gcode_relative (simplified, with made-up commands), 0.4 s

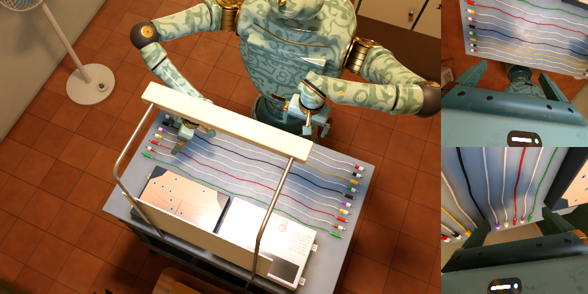R 483 -269 66, 32 -38 -87, 93 28 22, 110. L 382 154 317, 0 0 -100, 0 -100 0, 110. Base. Camera 989 226 1429, -36 -22 -91, -43 90 -5

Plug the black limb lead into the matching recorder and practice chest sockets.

T1 G91 G1 X-37.5 Y-28.3 Z19.9 A-11.9 B4.3 C-11.4 S110.0
